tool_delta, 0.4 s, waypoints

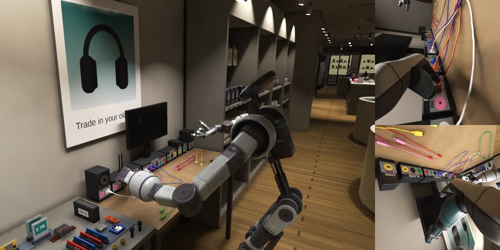R 79 534 2072, -88 -31 35, -47 61 -64, 85, tips 21 -14 152, 22 129 153, 8 54 93. L -410 777 1549, -63 65 43, -47 12 -87, 0, tips 19 -45 153, 25 -70 155, 9 -56 79. Base. Camera 835, 0 24 97, 100 -1 0

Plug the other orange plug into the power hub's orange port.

R525601472501540546501t500500500i500500500m500500500 L501498500501500500501t508470488i505530486m500501500 B500500500
